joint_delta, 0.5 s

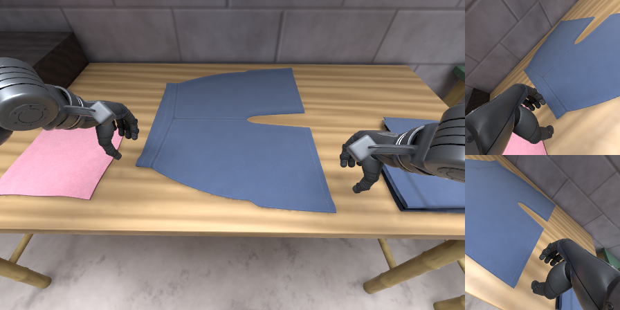R joints 82 69 -62 138 60 -88 66, 422 -242 98, 0 0 -100, 100 -1 0, 47, tips 15 16 124, 21 77 125, 4 78 125, -12 78 122, -27 80 109. L joints 77 61 -56 119 64 -79 39, 504 242 99, 0 0 -100, -97 23 0, 46, tips 15 -16 125, 21 -77 125, 4 -78 125, -12 -79 122, -28 -80 109. Torso joints 186. Base. Head 0 40. Camera 156 0 465, 65 0 -76, 0 -100 0

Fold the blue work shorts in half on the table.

R473424424530395475597499t500500500i500500500m500501500r500500500l500500500 L465433464482430531508501t500500500i500500500m500499500r500500500l500500500 T499 B500500500
